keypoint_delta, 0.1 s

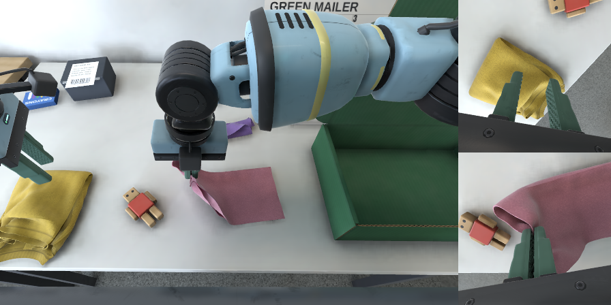R -73 375 223, -12 99 0, 99 12 9, 3. L -311 319 198, 0 100 0, 35 0 -94, 30. Base. Head 0 54. Camera 1260, 0 81 58, 100 0 0

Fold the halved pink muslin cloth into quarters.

R528494500492498499483499498 L500500500 B500500500
